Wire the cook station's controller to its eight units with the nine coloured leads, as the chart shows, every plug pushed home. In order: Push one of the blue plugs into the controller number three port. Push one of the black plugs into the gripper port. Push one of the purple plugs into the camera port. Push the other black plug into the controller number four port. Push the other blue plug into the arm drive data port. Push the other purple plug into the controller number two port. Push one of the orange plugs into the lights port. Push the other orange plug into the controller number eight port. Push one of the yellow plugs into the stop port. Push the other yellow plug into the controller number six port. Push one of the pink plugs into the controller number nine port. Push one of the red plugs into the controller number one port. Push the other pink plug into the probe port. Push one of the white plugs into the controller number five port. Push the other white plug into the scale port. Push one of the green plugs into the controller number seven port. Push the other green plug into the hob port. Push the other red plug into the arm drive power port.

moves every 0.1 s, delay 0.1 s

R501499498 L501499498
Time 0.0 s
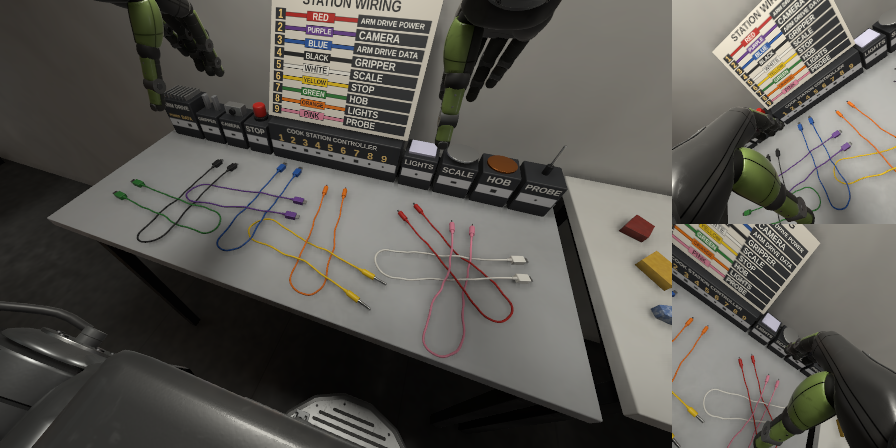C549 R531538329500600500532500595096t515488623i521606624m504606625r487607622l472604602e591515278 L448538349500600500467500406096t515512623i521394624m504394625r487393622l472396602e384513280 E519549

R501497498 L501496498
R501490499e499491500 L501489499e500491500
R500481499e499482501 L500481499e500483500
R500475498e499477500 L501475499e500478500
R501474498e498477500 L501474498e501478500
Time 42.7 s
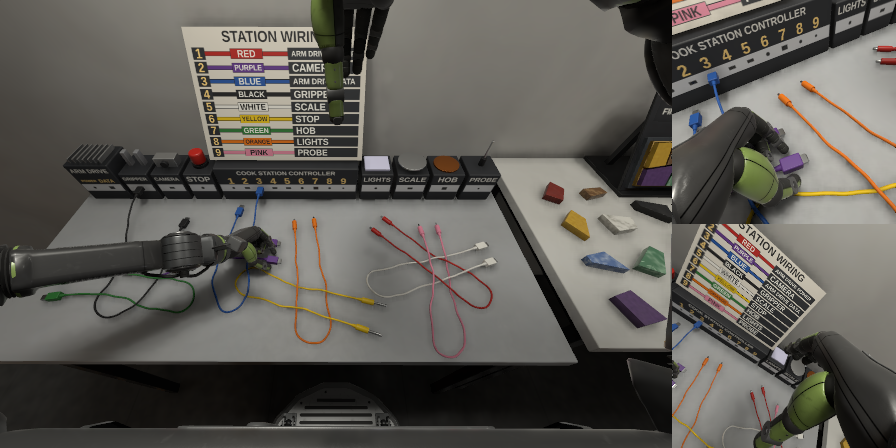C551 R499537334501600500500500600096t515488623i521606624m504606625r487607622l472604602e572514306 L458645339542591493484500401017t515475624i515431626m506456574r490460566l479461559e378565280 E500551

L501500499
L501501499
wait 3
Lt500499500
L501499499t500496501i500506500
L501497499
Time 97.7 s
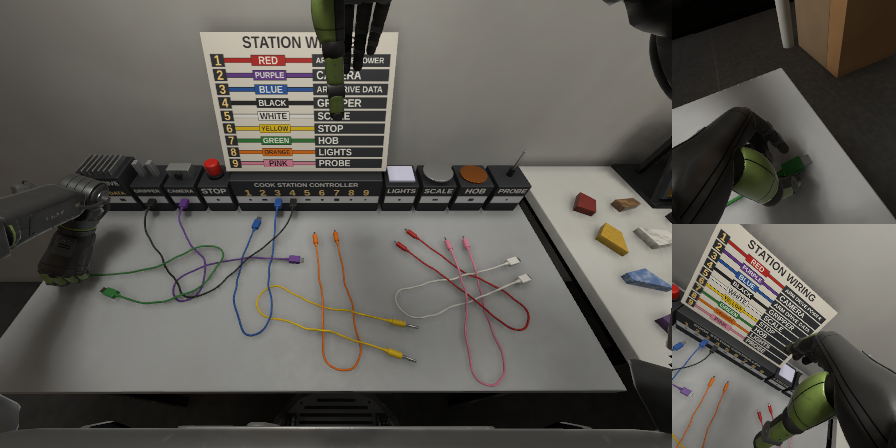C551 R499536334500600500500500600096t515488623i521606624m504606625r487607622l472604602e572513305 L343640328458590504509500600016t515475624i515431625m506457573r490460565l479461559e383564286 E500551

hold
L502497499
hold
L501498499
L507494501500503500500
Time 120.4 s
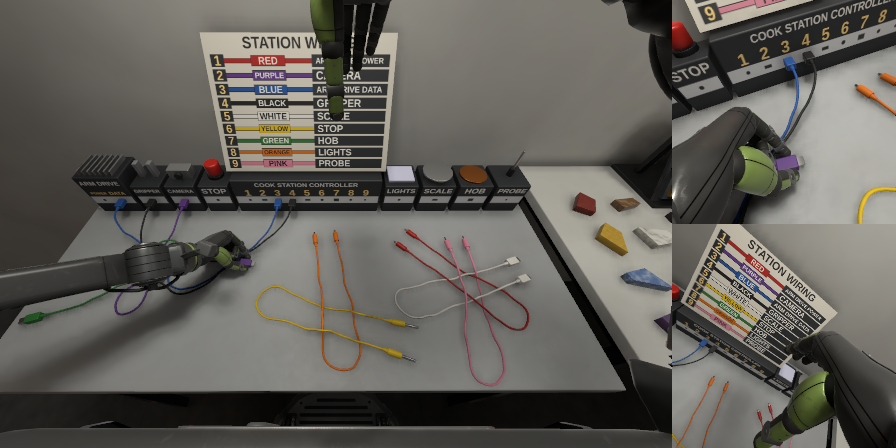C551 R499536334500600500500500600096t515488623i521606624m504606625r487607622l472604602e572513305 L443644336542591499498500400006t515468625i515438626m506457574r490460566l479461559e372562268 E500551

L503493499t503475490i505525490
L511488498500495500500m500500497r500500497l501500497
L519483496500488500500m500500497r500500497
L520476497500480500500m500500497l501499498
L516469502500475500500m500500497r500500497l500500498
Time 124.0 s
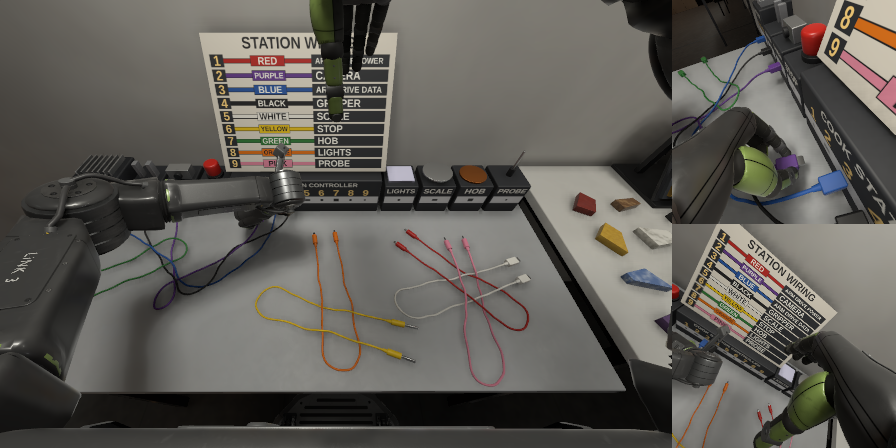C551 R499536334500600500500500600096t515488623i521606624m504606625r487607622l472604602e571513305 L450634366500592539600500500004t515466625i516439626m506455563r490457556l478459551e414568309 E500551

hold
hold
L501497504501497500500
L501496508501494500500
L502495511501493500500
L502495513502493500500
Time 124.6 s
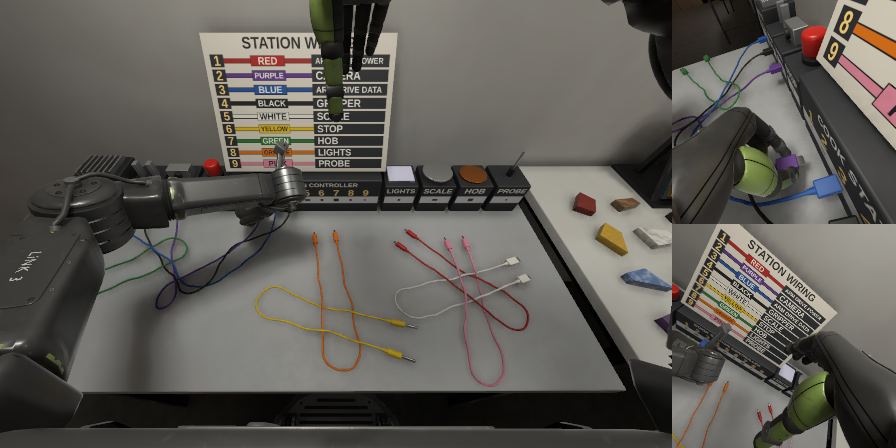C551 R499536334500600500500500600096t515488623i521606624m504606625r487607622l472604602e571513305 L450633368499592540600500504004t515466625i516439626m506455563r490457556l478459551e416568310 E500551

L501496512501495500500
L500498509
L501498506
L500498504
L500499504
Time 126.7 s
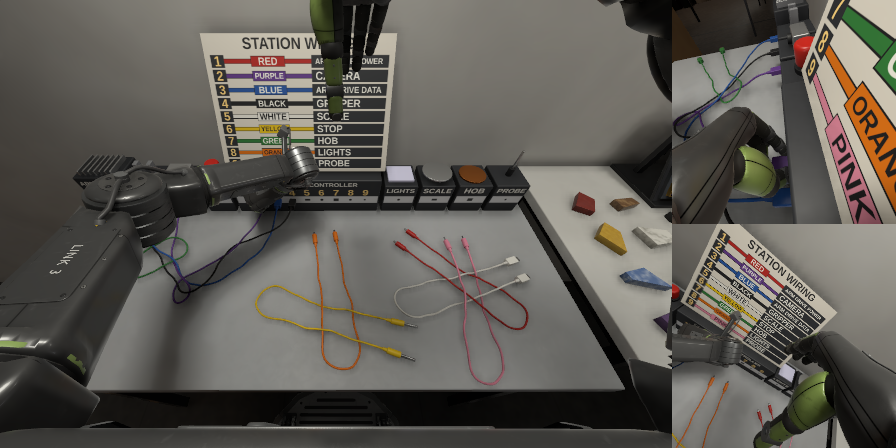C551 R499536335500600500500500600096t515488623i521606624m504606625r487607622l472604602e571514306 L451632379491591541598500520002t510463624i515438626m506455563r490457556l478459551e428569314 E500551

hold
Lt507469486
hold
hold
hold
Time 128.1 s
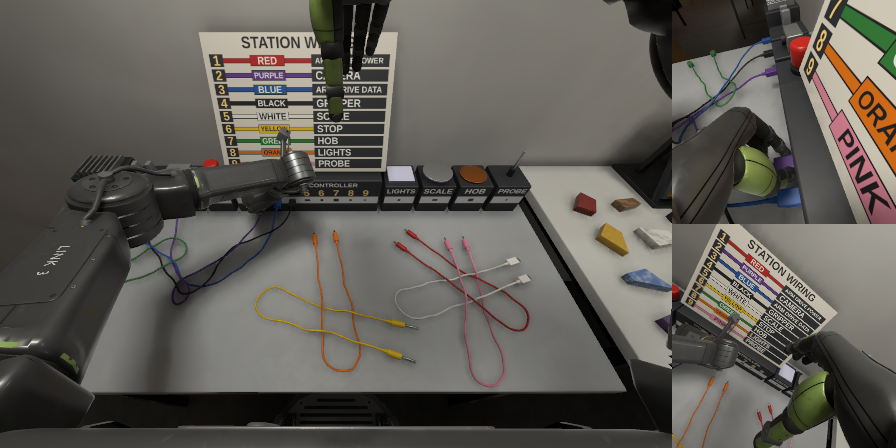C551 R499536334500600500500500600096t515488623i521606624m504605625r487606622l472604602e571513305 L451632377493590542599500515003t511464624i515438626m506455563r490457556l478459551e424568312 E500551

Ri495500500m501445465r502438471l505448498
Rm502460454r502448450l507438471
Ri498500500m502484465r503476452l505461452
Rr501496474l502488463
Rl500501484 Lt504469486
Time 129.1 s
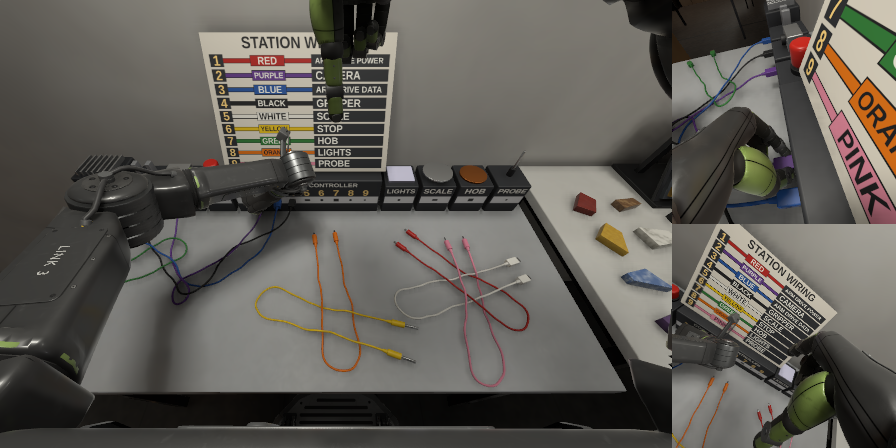C551 R499536334500600500500500600072t515488623i515606624m506544574r490540566l478539560e571513305 L451632377493590542599500515003t510464624i515438626m506455563r490457556l478459551e424568312 E500551

R501502499t500509502i500491502 Lt502480493i504521492
R501510499500502501500t500512502i500489502e504499498 Lt500497499i500504499
R501518498500504502500t500513501i500487500e507496496 L500494496t500502500i499498500
R501524498500505503500t500509498i500489494e508496495 L499483492t500504500i499496500
R501528499500505503500t500509492i500489488e507502499 L493473487500501500500t501508500i500494499m500500502r500501501l500501501
R501529499501505503500t500511485i501489483 L480471483499503500500t503509500i500494499r500500503l501501504
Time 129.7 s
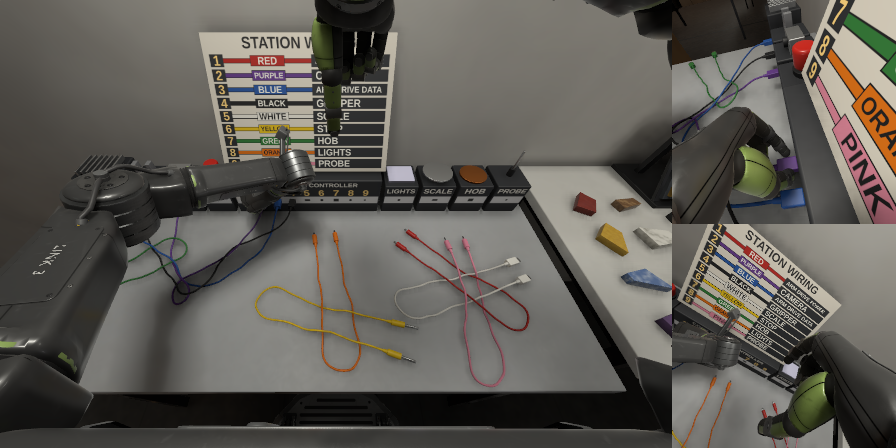C551 R499544334498600500505500600048t515503625i515589624m506544574r490540566l478539559e574512303 L450630376494590542599500515006t510466624i515436626m506455563r490457556l478459551e423567312 E500551

R500529499501506503500t501510484i501490488 L469472481498504500500t504506500i500497499m500501507r500501504l500501503e461475488
R500531499500506503500t501511489i501490494 L462476479498504500500m500500506r500501503l501501506e459475484
R500530499500506503500t501512495i501490499 L461478479498504500500i500501500m500501504r500503504e457479478
R501530499501506503500t501511499i501495500 L461479479498505500500t501500500m500500502r500502504l501501504
R501530498501505503500t501508499i501495500 L462478479498505500500m500500502
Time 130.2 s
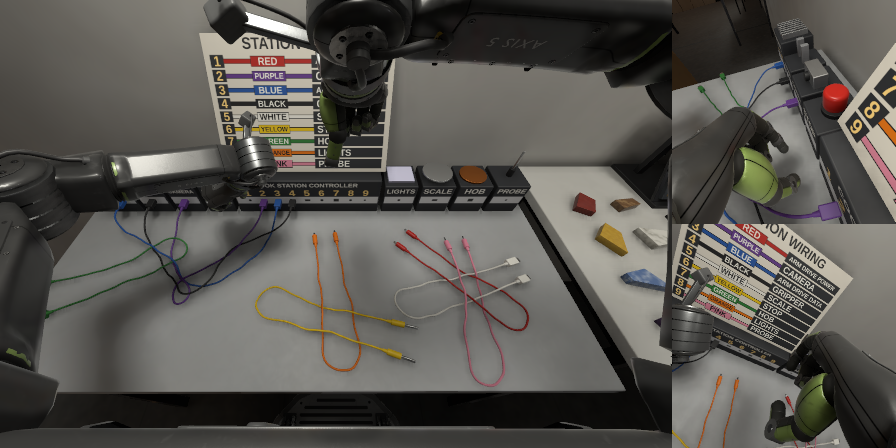C551 R499559334493600501514500599025t517518607i517573608m506544574r490540566l478539559e576518306 L436617367496591541600500509017t514475624i515431625m506456569r490458560l478460557e402556305 E500551

R501529498501505503500t499498499i500498499r500500499 L462479479498505500500m500500502r500500502
R502530499501506503500t499494500i500498500r500500499 L462478479498505500500m500500502r500500502
R502531499501506503500t500500501i500499500r499500500 L462478479498505500500m500500502
R501529499501506503500i500499501r500500501 L463478480498505500500m500500502
R502529498501505503500t501504500 L462479479498505501500
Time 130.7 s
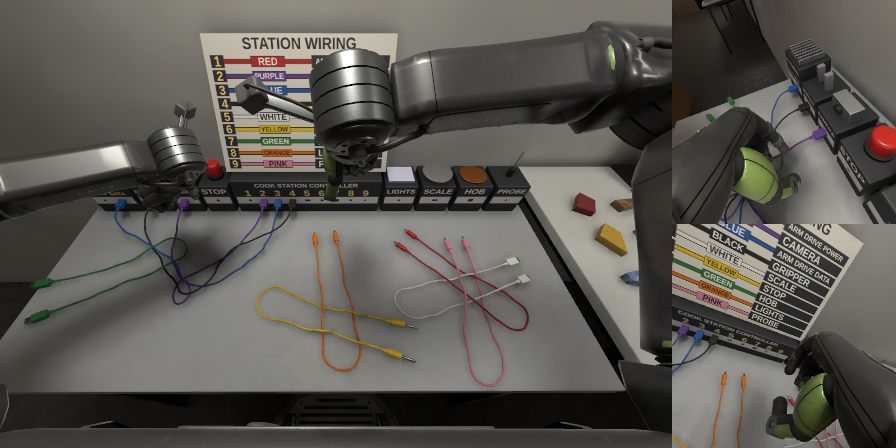C551 R499578334487599504526500597017t516523607i518566607m506544574r490540566l478539559e576527310 L413605356501593537600500498016t515475624i515431625m507456572r490460565l479461559e382549287 E500551

R502530498501505503500t500502498i500497499r501500500 L465480480498504501500m500500501
R502530499501506503500t500508497i501492497m500500497r500500497l501501498 L473483485499503500500
R502530499501506503500t500500499i500499500m499500500r500500499l501500500 L483488490500502500500
R502530499501506503500t500500501i499503501m500500501r500500501 L493495495
R502530499501506503500
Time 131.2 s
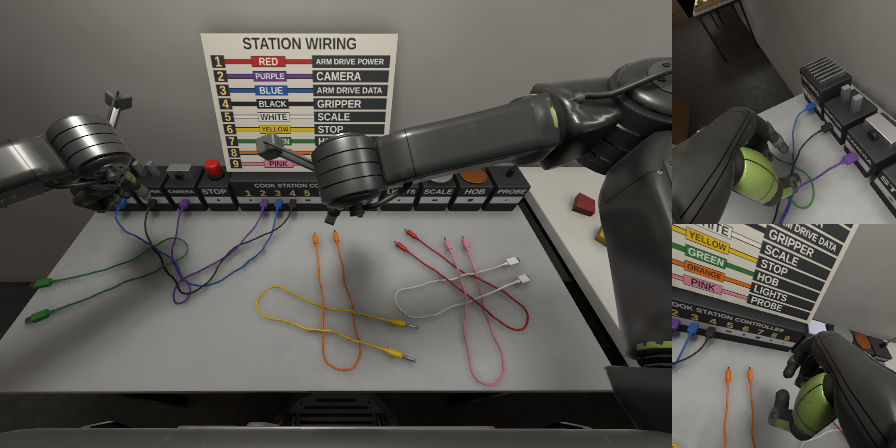C551 R499594334482598507536500593007t517531605i518561606m506544573r490540565l479539558e575536313 L397596347503594535600500491016t515475624i515431625m507456574r490460565l479461559e372547270 E500551

R501530499502505503500
R501530499502505503500
R501530498501506503500
R502529498501506503500
R502529498502506502500
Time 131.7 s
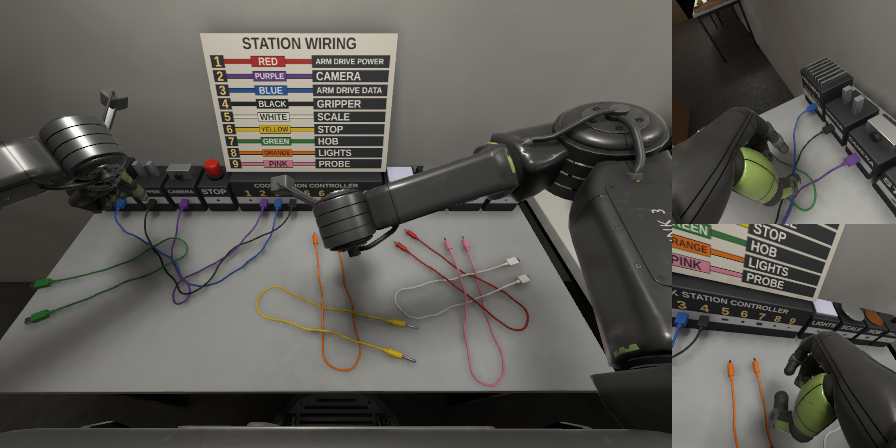C551 R499611334478597511546500589011t517529606i517566608m506544574r490540566l479539559e572548315 L396596347503594534600500491016t515475624i515431625m507456574r490460565l479461559e371548269 E500551

R501527499502505502500 L501498499
R501522499501504502500
R502514499501503502500
R501506498
hold
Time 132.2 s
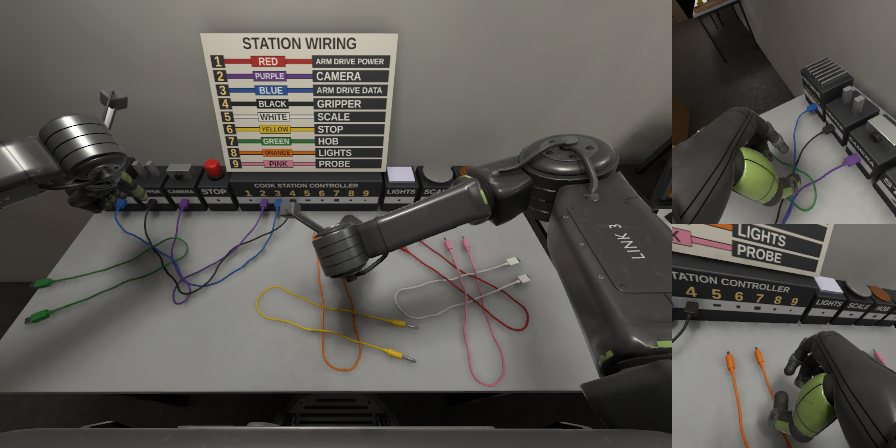C551 R499625334475596515553500585011t517529606i517566608m506544574r490540566l479539559e570557315 L396596347503594534600500491016t515475624i515431625m507456574r490460565l479461559e371548269 E500551

R501499499
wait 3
R502498498
L502498500
hold
hold
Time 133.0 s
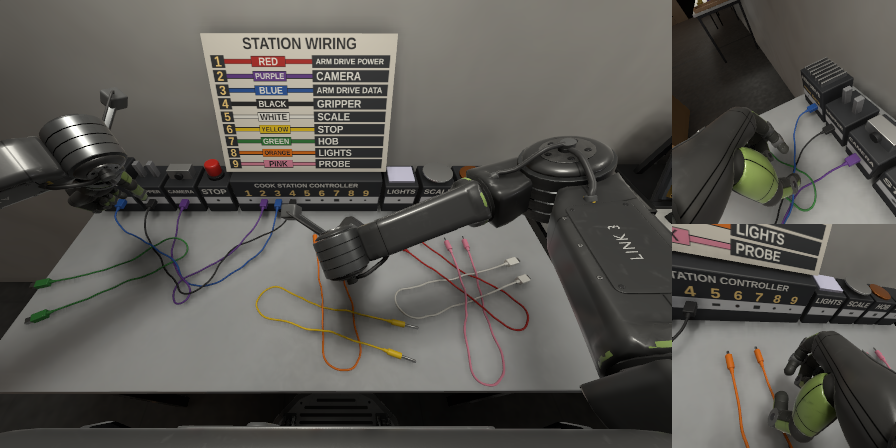C551 R499625334475596516553500585011t517529606i517566608m506544574r490540566l479539559e570557315 L396596347503594535600500491016t515475624i515431625m507456574r490460565l479461559e371547269 E500551

L501499499
hold
B499506500
B498518500
B497531500
B496541501
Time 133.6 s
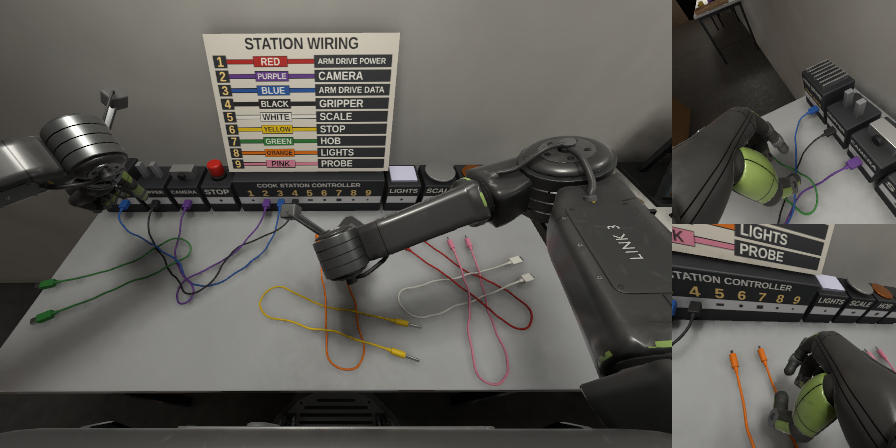C551 R498625334474595516553501585011t517529606i517566608m506544574r490540566l479539559e569557315 L396596347502594534600501491016t515475624i515431625m507456574r490460565l479461559e370547269 E500551

B496545501
B496543500
L503498499 B497534500
R506499500 L507496499500501501500 B498521500
hold
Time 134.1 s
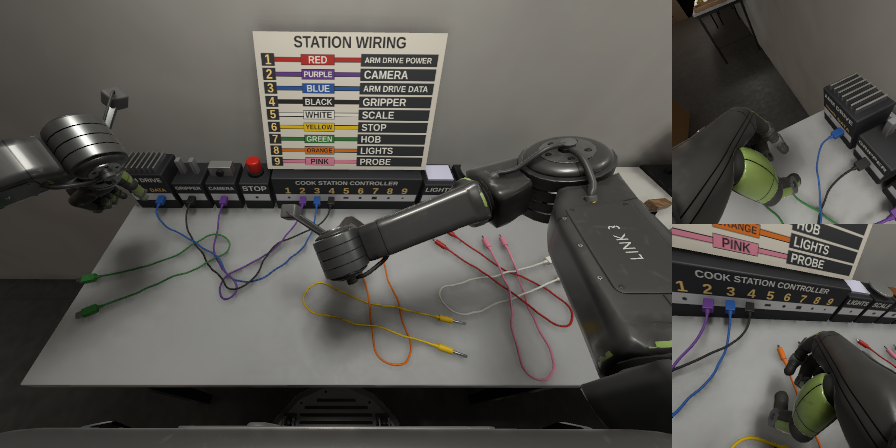C551 R500625334476596516553500585011t517529606i517566608m506544574r490540566l479539559e574557315 L398597347504594535600499491016t515475624i515431625m507456574r490460565l479461559e375548270 E500551

L507496500
hold
hold
hold
hold
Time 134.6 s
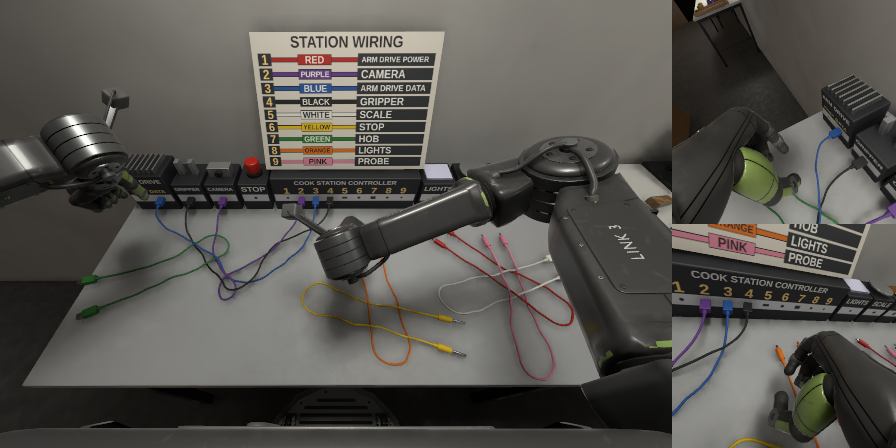C551 R499625334475595516553500585011t517529606i517566608m506544574r490540566l479539559e569557315 L396596347503594534600500491016t515475624i515431625m507456574r490460565l479461559e370547269 E500551

hold
hold
hold
hold
R507503504500507500500
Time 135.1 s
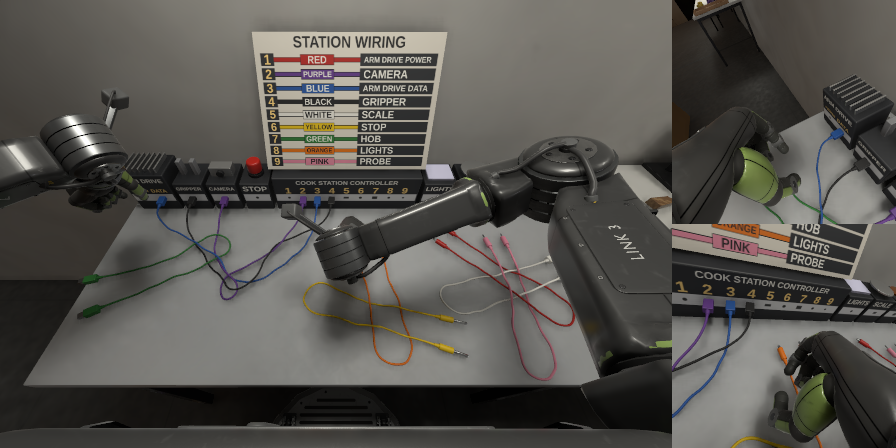C551 R499625334475596516553500585011t517529606i517566608m506544574r490540566l479539559e570557315 L396596347503594534600500491016t515475624i515431625m507456574r490460565l479461559e371547269 E500551

R514507510500516500500
R521509515500523500500
R526510518500527500500 L501499499
R528512519500528500500e496506500
R528513520500528500500e493501501
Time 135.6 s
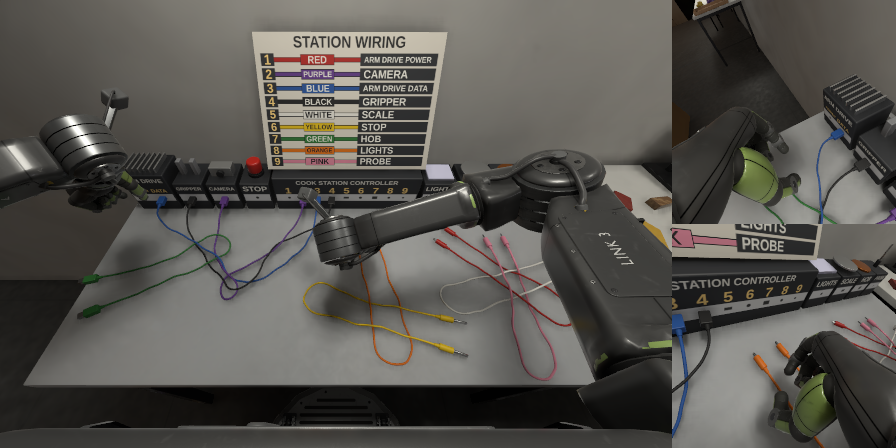C551 R509630342482596523580501560011t517529606i517566608m506544574r490540566l479539559e570561315 L396596347503594534600500491016t515475624i515431625m507456574r490460565l479461559e371547269 E500551

R528516521500528499500
R528519521500526499500
R524520517500520500500
R518516512501512500500
R511509506501505500500
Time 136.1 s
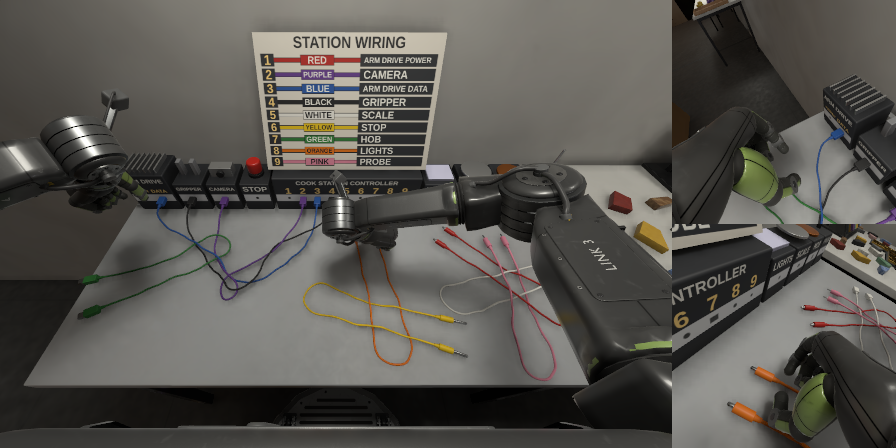C551 R523640353494596528598500519011t517529606i517566608m506544574r490540566l479539559e568566314 L396597347503594534600500491016t515475624i515431625m507456574r490460565l479461559e371548269 E500551

R504502501
hold
R500498499500500500500
R501499500
R502501503
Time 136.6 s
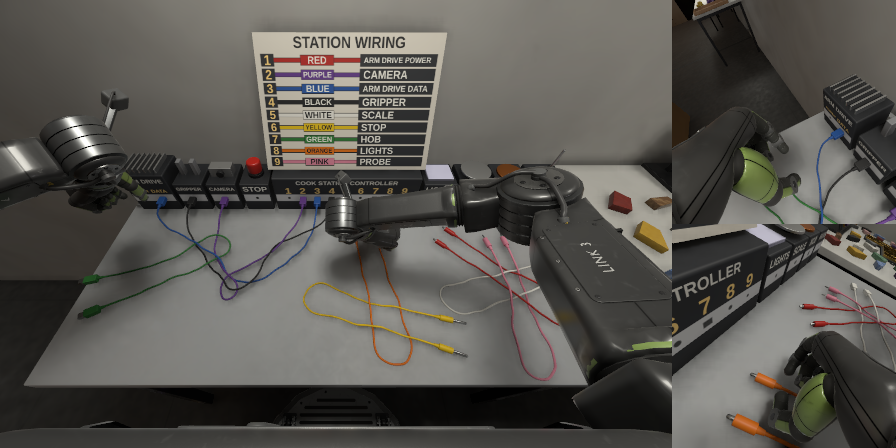C551 R525641354495596529599500517011t517529606i517566608m506544574r490540566l479539559e568568314 L396597347503594534600500491016t515475624i515431625m507456574r490460565l479461559e371548269 E500551

R503504507
R503506510
R504508510
R503510507
R502511503
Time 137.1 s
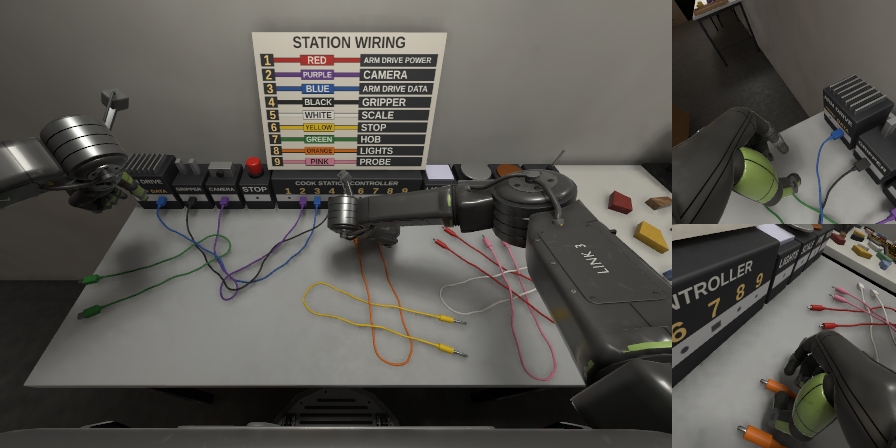C551 R526645359495596529599500517011t517529606i517566608m506544574r490540566l479539559e567569314 L396597347503594534600500491016t515475624i515431625m507456574r490460565l479461559e371548269 E500551

R501509500
R501506500
hold
hold
hold
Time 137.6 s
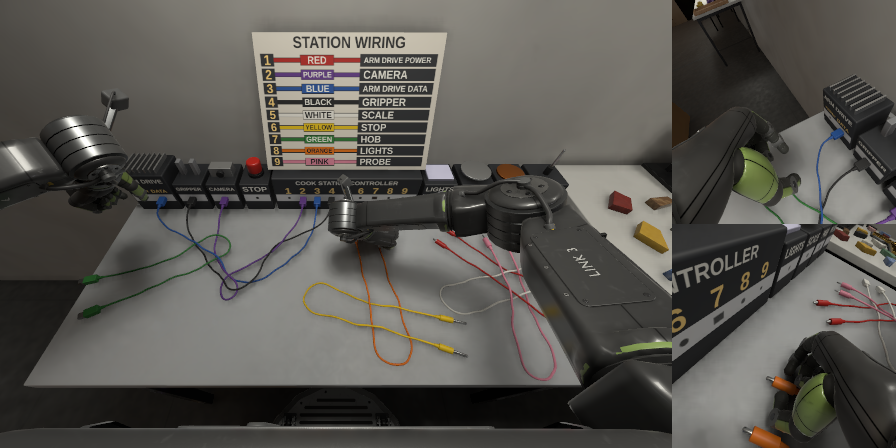C551 R526649359495596529599500517011t517529606i517566608m506544574r490540566l479539559e566571313 L396597347503594534600500491016t515475624i515431625m507456574r490460565l479461559e371548269 E500551

R501500499
R501501499
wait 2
R501499498t501505500i501495500
R502498497
Rt500504500i501495500
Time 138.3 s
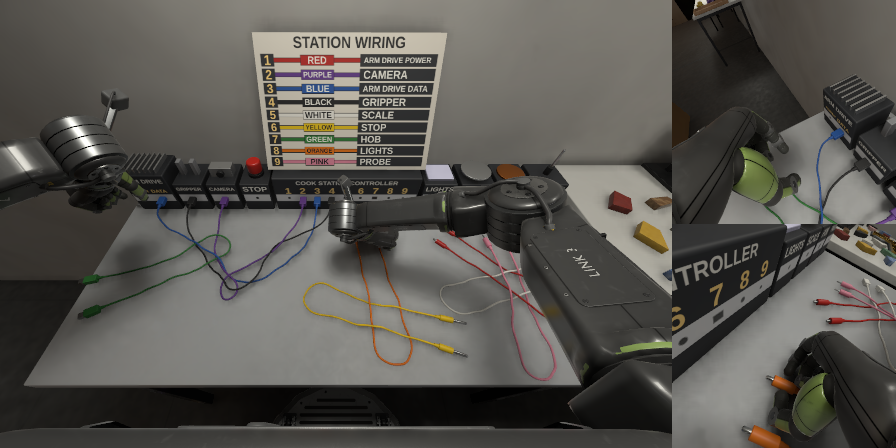C551 R526649359495596529599500517007t518531606i518563608m506544574r490540566l479539559e566572313 L396597347503594534600500491016t515475624i515431625m507456574r490460565l479461559e371548269 E500551

Ri500495500
Ri500495500
R500498499t500499500i500497500
R500496499t501504498i501495497m500500499r500500499l500500499
R501493499t501511494i502490493m500500497r500500497l500500498
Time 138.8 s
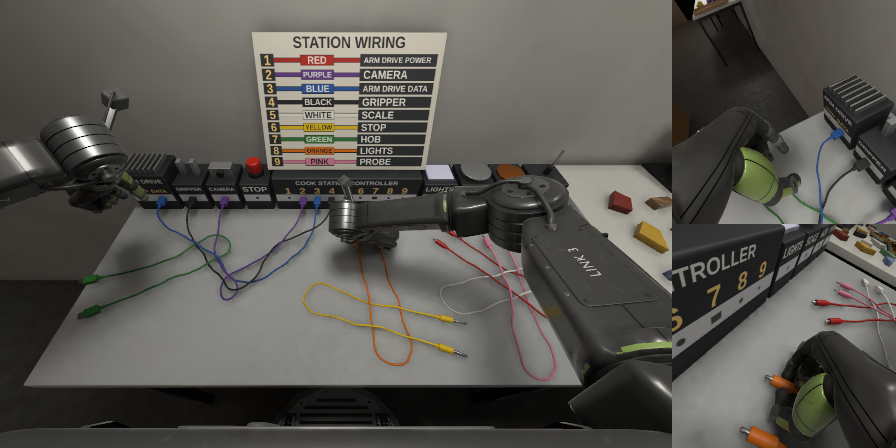C551 R526648359495596529599500517003t518533606i518558608m506544574r490540566l479539559e566571313 L396597347503594534600500491016t515475624i515431625m507456574r490460565l479461559e371548269 E500551

R503483499t502516491i503487491l501500497
R506472499500501500500t502514492m500500497r500500497
R516464499500502500500t502515492i503485492m500500497r500500497l501500497
R529463498499504500500m500500497
R540471497498505500500m500500497r500500497l500500498
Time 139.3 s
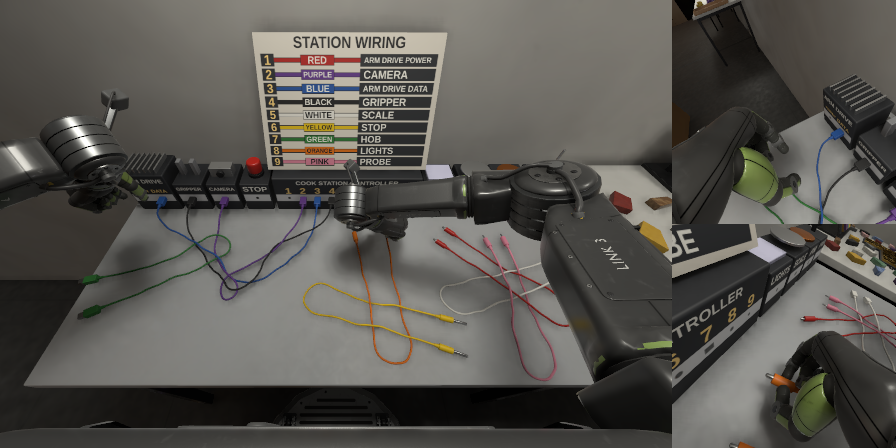C551 R531636359496596529599500515000t518535605i519557607m507544570r491540562l480539555e571565314 L396597347503594534600500491016t515475624i515431625m507456574r490460565l479461559e372548269 E500551

R546482497498506500500t501515492m500500497r499500497l500500498
R549494497498506500500
R550503498498506500500m500500497r500501498l500501498
R549512501498506499500
R545518505498505499500
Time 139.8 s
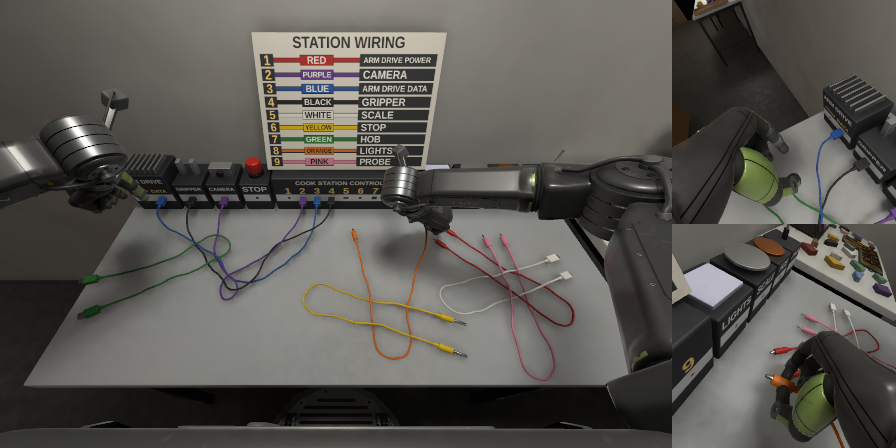C551 R556631358499597526600500504000t518535606i519556608m507544565r490540558l479540552e590559308 L396596347503594534600500491016t515475624i515431625m507456574r490460565l479461559e371548269 E500551

R534517509499503500500m500501498r499501499l500501499
R523511511
R512504507
Rr500501499l500501499
R500499499
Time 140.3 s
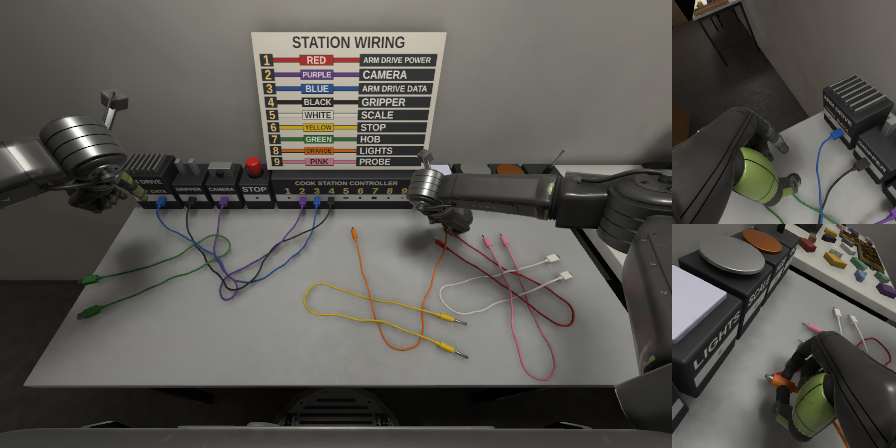C551 R569638362500597524600500500000t518535606i519556608m507545563r490541557l478541551e596561304 L396597347503594534600500491016t515475624i515431625m507456574r490460565l479461559e371548269 E500551

hold
hold
hold
R500500499
hold
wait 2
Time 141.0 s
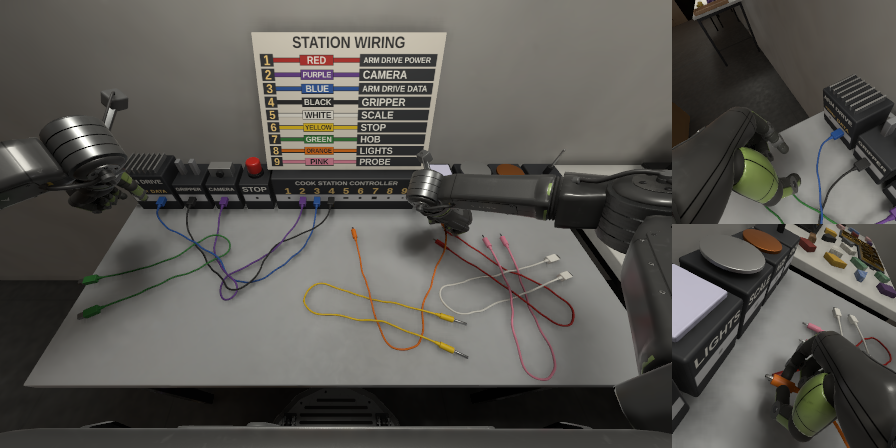C551 R569638362500597524600500500000t518535606i519556608m507545563r490542556l478542551e596561304 L396597347503594534600500491016t515475624i515431625m507456574r490460565l479461559e371548269 E500551

R500499505500501500500
R500498511500502500500
R500498516500502500500
R500498518500502500500
R500498518500502500500
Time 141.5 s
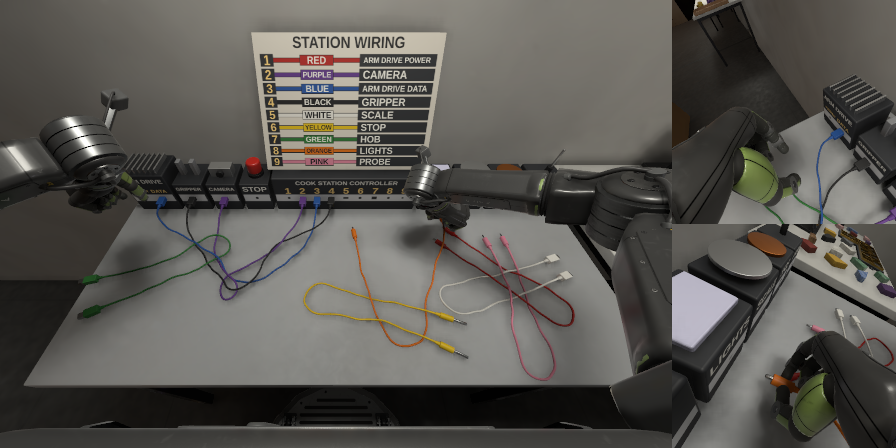C551 R569638367501597524600500498000t518535606i519556608m507545563r490542556l478542551e593561306 L396597347503594534600500491016t515475624i515431625m507456574r490460565l479461559e371548269 E500551

R501498517501502500500
R501499515
R501499511
R501499507
R501499505
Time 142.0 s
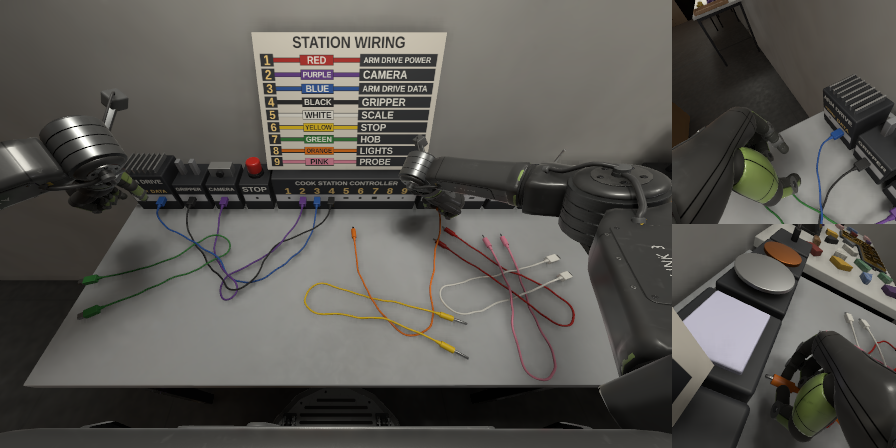C551 R569638375501597524600500495000t518535606i519556608m507545563r490542556l478542551e586563309 L396597347503594534600500491016t515475624i515431625m507456574r490460565l479461559e371548269 E500551

R500499504
R501498504
hold
hold
hold
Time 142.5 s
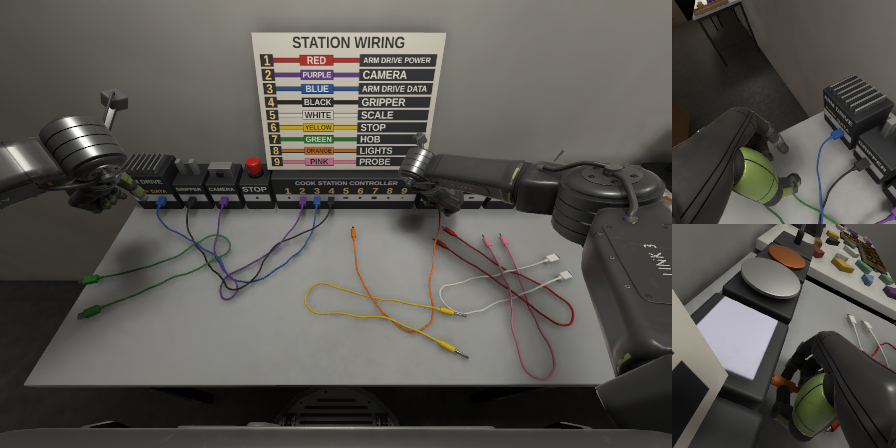C551 R569637378502597524600500495000t517535606i519557608m507545563r490542556l478542551e585563310 L396596347503594534600500491016t515475624i515431625m507456574r490460565l479461559e371548269 E500551

hold
hold
hold
hold
R498498505498507501500
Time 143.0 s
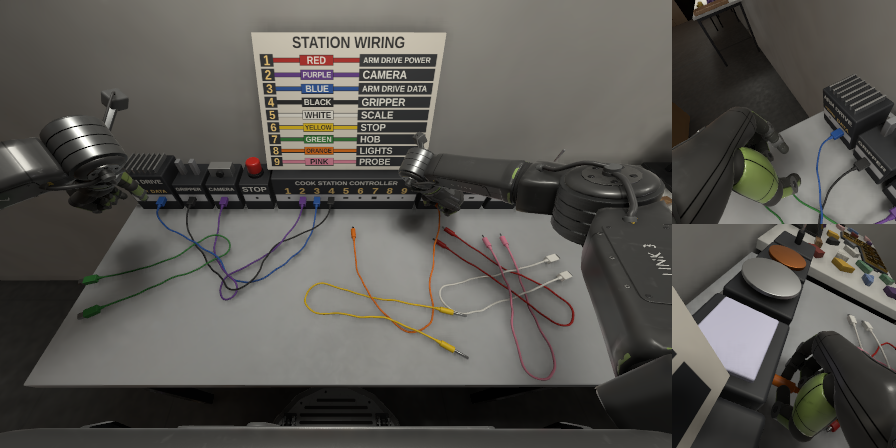C551 R569638378502597525600500495000t517536606i519557608m507545563r490542556l478542551e584563310 L396597347503594534600500491016t515475624i515431625m507456574r490460565l479461559e371548269 E500551

R497498510497513501500
R496498512498512500500
R497498514500508500500
R498498512
hold
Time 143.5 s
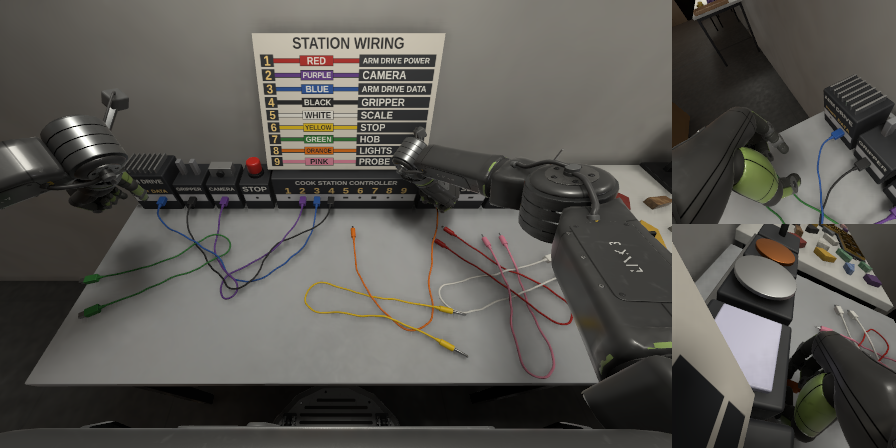C551 R569638382505598520598499478000t514537605i518558608m507545563r490542556l478542551e574566314 L396596348503594535600500491016t515475624i515431625m507456574r490460565l479461559e371548270 E500551

R499498501501494500500
R499498496501490500500
R499498496500492501500
hold
R498498498500499500500
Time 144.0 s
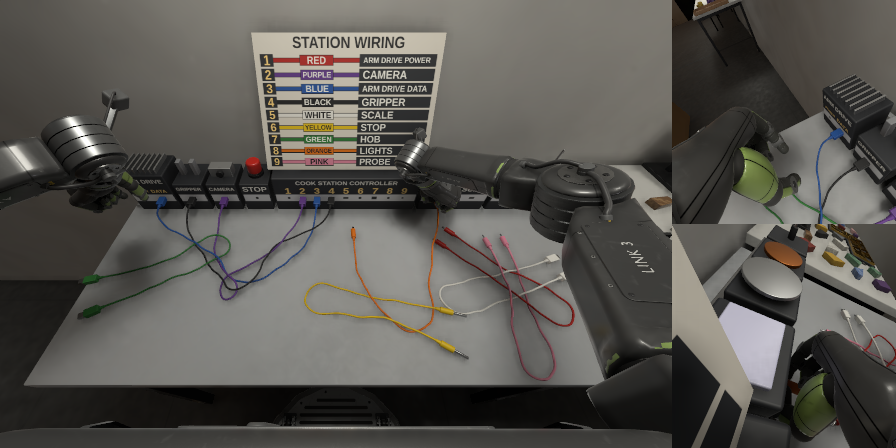C551 R569638380503598521599500486000t516536605i518557608m507545563r490542556l478542551e579564312 L396597347503594534600500491016t515475624i515431625m507456574r490460565l479461559e371548269 E500551

hold
hold
R498498498
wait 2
R498497498495503501500
R497497499490507502500
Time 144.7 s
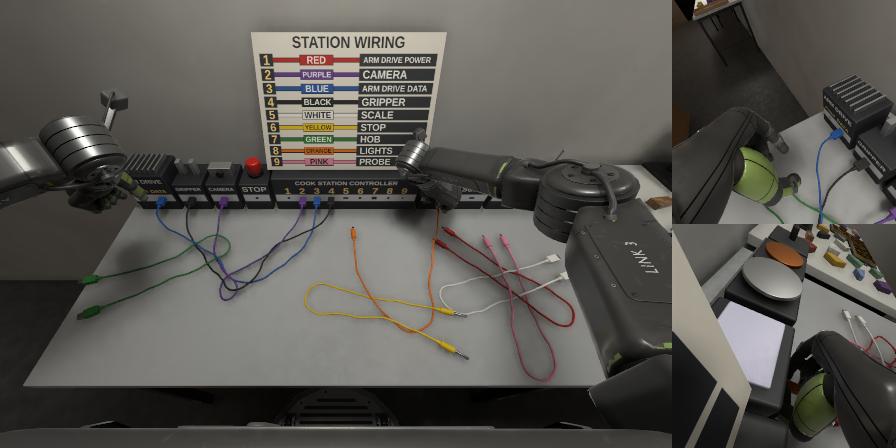C551 R569638380503598521599500487000t517536605i519557608m507545563r490542556l478542551e579564311 L396596347503594534600500491016t515475624i515431625m507456574r490460565l479461559e371548268 E500551

R496497501493509501500
R496497503498509501500
R496498506500508500500
R497498507500507500500t502514492i503484489r500501499
R497498506
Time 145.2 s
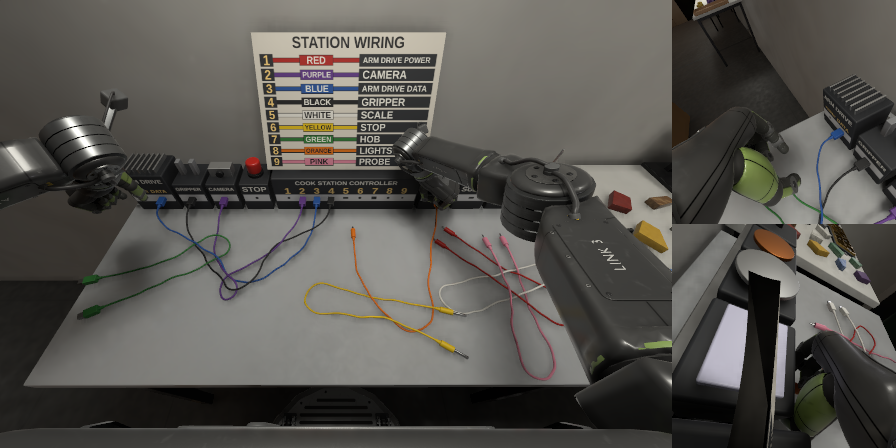C551 R568637381504599511596500472000t515537605i518558609m507545563r490542556l478542551e568566314 L396596347503594535600500491016t515475624i515431625m507456574r490460565l479461559e371548269 E500551

Rt505513492
R498498500500495500500
R499498495500490500500
R499498495
R498497497499497500500
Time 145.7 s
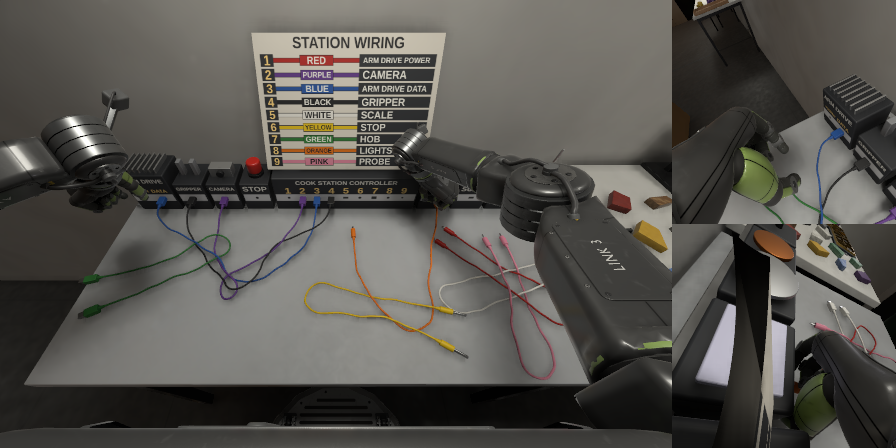C551 R568637380503599512597500476000t516537605i519558608m507545563r490543556l478542550e571566314 L396597348503594534600500491016t515475624i515431625m507456574r490460565l479461559e371548269 E500551

hold
hold
R498497498
hold
R498497497
hold
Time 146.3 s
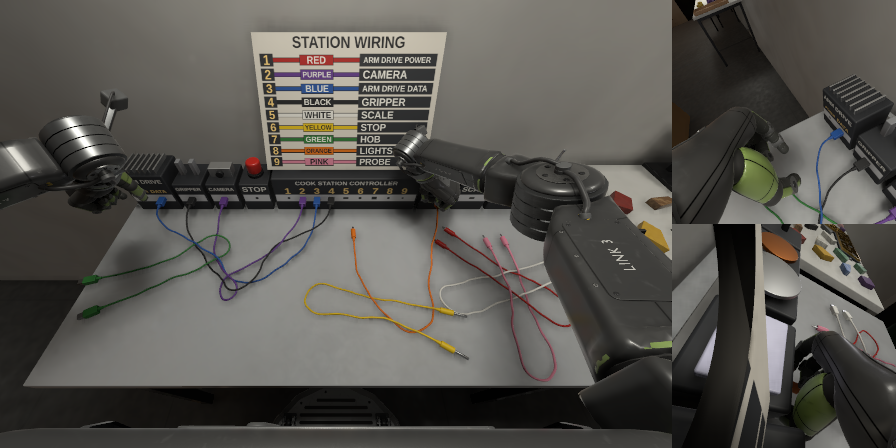C551 R568637379503599511598499478000t516537605i519558608m507545563r490543556l478542550e572565313 L396596347503594534600500491016t515475624i515431625m507456574r490460565l479461559e371548268 E500551

hold
R497497500500504501500
R496497504500508501500
R496497506500509500500
R496497507501507500500
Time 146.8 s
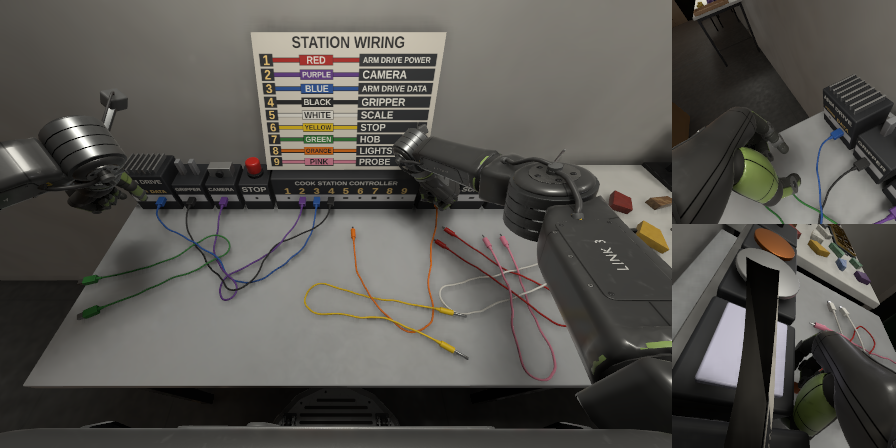C551 R568637380503599511596500472000t515537605i519558608m507545563r490543556l478542550e569566314 L396596347503594534600500491016t515475624i515431625m507456574r490460565l479461559e371548268 E500551

R496498506501504500500
R497498505500501500500
R498498500499495500500
R498497496499491500500
R498497495499493500500
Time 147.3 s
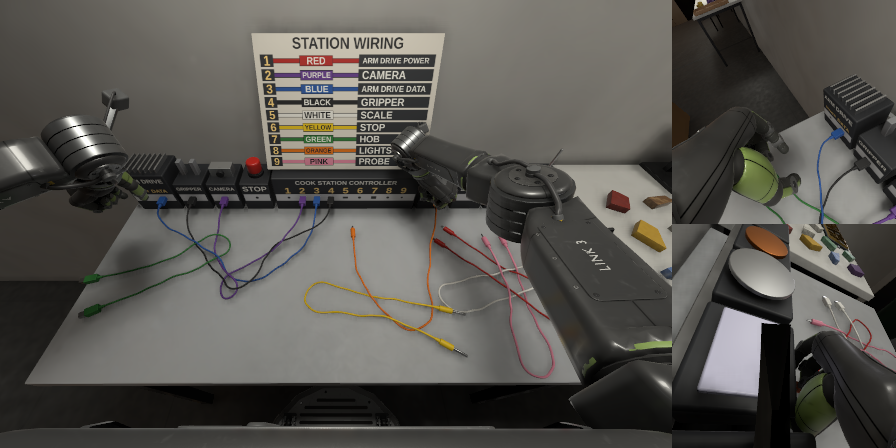C551 R568637381504599512595500469000t514537605i519558608m507545563r490543556l478542550e567567315 L396596348503594535600500491016t515475624i515431625m507456574r490460565l479461559e371548270 E500551

hold
hold
hold
R500498498
hold
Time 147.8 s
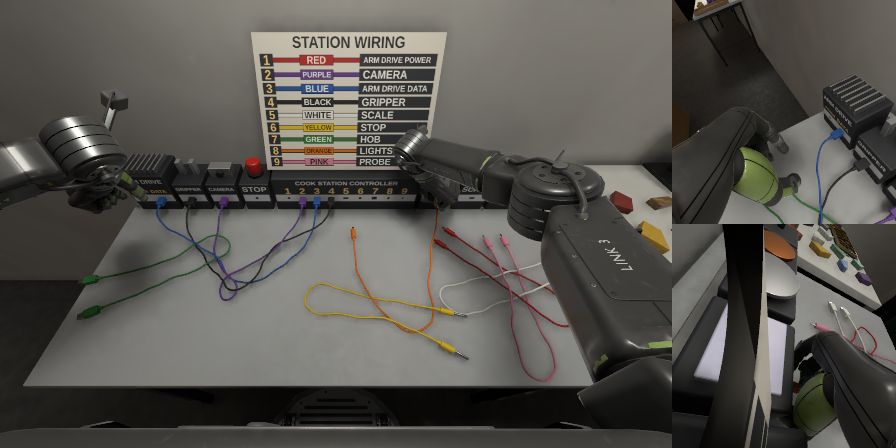C551 R568637379503599512597500475000t516537605i519558608m507545563r490543556l478542550e571565313 L396596347503594534600500491016t515475624i515431625m507456574r490460565l479461559e371548268 E500551

hold
hold
R501499498
hold
hold
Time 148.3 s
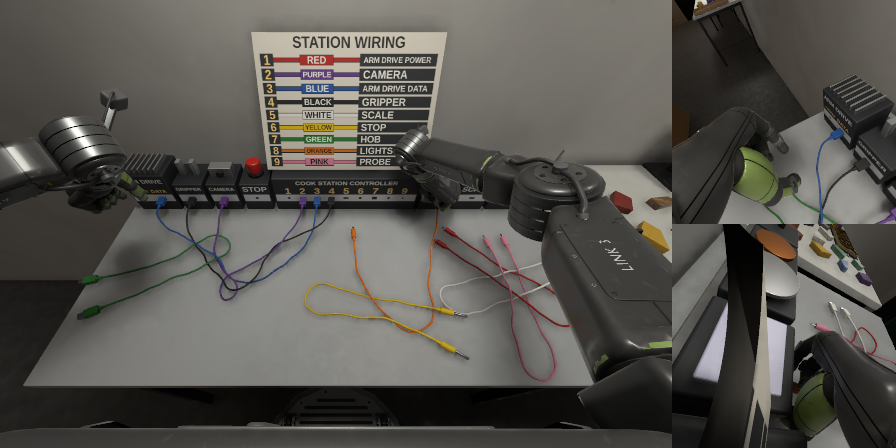C551 R568637379503599512597500475000t516536605i519557608m507545563r490543556l478542550e572565313 L396597347503594534600500491016t515475624i515431625m507456574r490460565l479461559e371548268 E500551

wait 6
Rt501508496i501491495
Rt500501500i500499500
Rt500498500i500502500
Rt500496500i500504500
R501499499t500493501i499508499m500499502r500499502l500499501
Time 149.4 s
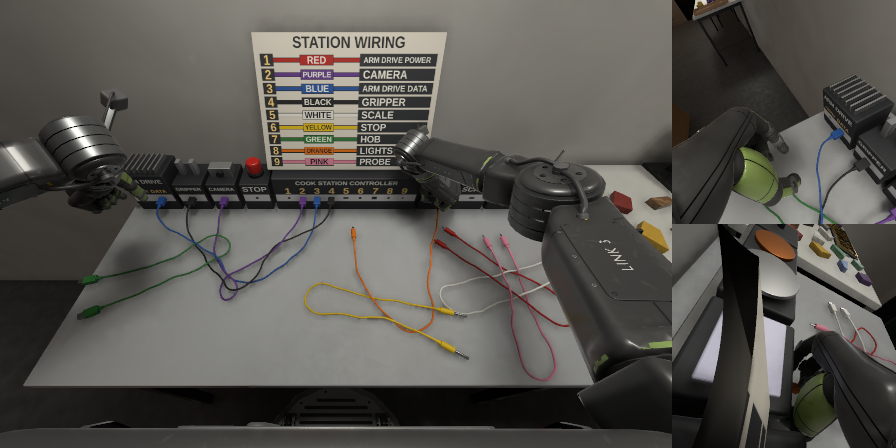C551 R569637379503599511597500475002t516535606i519559609m507545563r490543556l478542550e572565313 L396597347503594534600500491016t515475624i515431625m507456574r490460565l479461559e371548268 E500551

Rt501493501i499507499m500499506r500499504l500499503
Rt501497500i498504499r500498507l501498506
Ri499500500m500500506l500500504
Rt501500500m500500506r500500503l500500502
Rr500500502l500500502
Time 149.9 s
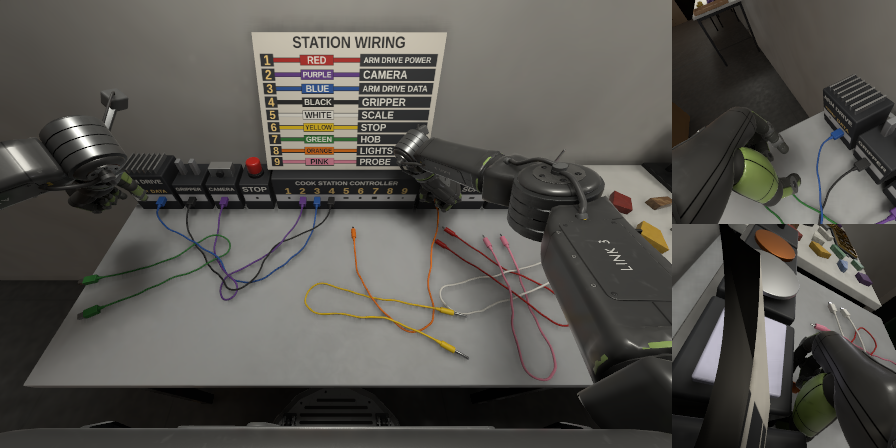C551 R569637379503599511597500475011t516529606i518566607m507544569r490540562l478540556e572565313 L396597347503594534600500491016t515475624i515431625m507456574r490460565l479461559e371548269 E500551

R500497497501499500500r500500502
R498492492503497499500r500500502
R498489486505494499500r500500502l500500502
R500489481507492499500
R502491479508490499500
